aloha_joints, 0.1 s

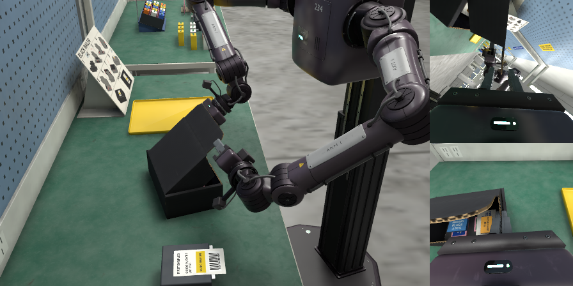R joints 91 27 -132 120 -45 -73 -6, 475 -111 123, 82 -2 -57, -4 -100 -3, 2. L joints 67 64 -110 91 16 63 12, 453 142 208, -1 -100 -2, 64 -3 77, 30. Torso joints 796. Base. Camera 792 1043 806, -28 -81 -52, -94 34 -1
[1.169, 1.122, -1.915, 1.593, 0.271, 1.104, 0.217, 0.27, 1.585, 0.465, -2.298, 2.086, -0.791, -1.280, -0.105, 0.02, 0.796, 0.000, 0.000, 0.000]

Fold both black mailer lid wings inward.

[1.144, 1.082, -1.893, 1.614, 0.277, 1.052, 0.229, 0.15, 1.585, 0.462, -2.299, 2.082, -0.789, -1.278, -0.105, 0.00, 0.796, 0.000, 0.000, 0.000]
